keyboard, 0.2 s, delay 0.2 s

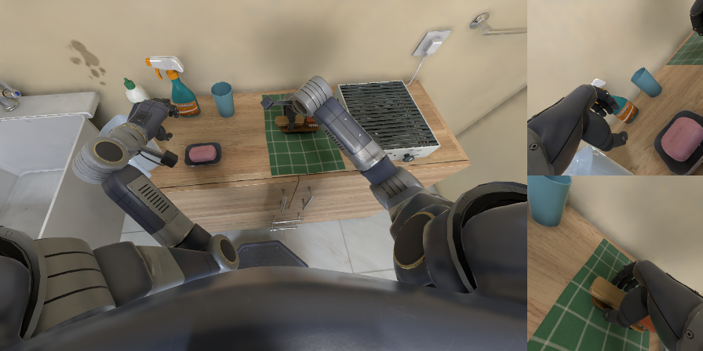R 87 537 473, 0 100 0, -8 0 100, 47, tips 14 16 124, 21 78 125, 4 78 125, -13 79 122, -27 80 110. L -261 442 373, -5 88 48, -23 45 -86, 43, tips 15 -18 124, 21 -76 125, 4 -76 125, -12 -77 122, -27 -79 109. Base. Head -5 64. Camera 1395, 0 90 44, 100 0 0

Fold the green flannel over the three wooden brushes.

R> r30
